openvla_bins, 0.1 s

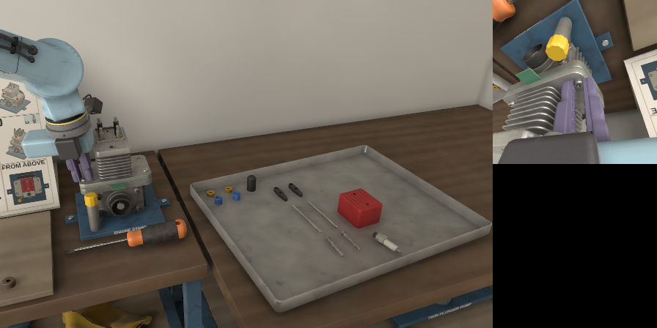R -282 16 795, 5 81 58, -99 10 -5, 9. Base. Camera 507, 3 -88 -48

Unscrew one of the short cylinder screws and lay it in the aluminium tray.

128 128 128 127 122 124 0 128 128 128
